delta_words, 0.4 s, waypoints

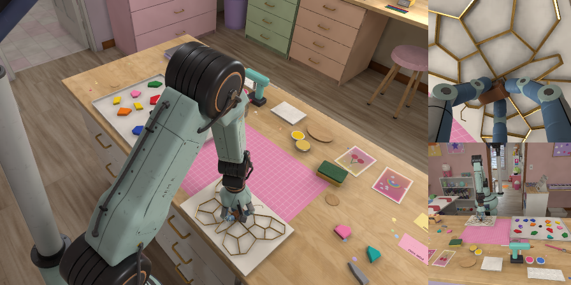R 90 861 529, 9 100 -1, -94 9 33, 23, tips 0 -21 147, 14 8 145, -17 11 146. Base. Camera 891, 2 71 70, 100 -2 0

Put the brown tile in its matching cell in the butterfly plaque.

R right 1 up 13 near 1 tipaway 0 open 26t500486500i513508501m488507500 B500500500
